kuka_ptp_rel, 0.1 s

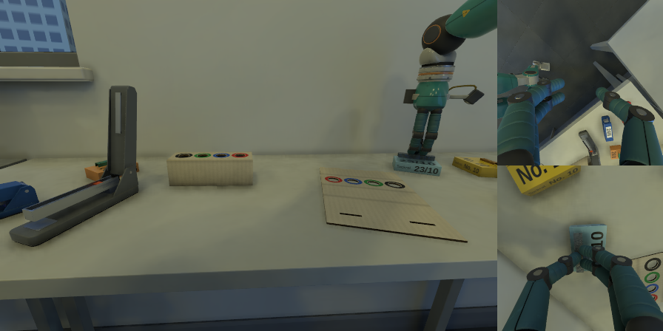R joints 110 118 -109 81 -68 68 44, 362 -665 48, -1 0 -100, -46 89 1, 0, tips 0 -7 144, 12 7 146, -12 7 146. L joints 145 103 -106 121 -73 87 54, 422 339 173, 1 1 -100, 98 17 1, 47, tips 0 33 145, 12 -31 147, -12 -31 146. Torso joints 356. Base. Head -34 18. Camera 169 -53 171, 78 -54 -31, -57 -82 0

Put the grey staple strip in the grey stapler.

R: PTP_REL {A1 2.24, A2 0.45, A3 -0.54, A4 -0.12, A5 -0.85, A6 1.63, A7 0.18}
L: PTP_REL {A1 -0.03, A2 -0.06, A3 -0.02, A4 -0.01, A5 -0.01, A6 -0.04, A7 0.03}
L: GRIP(47.5)
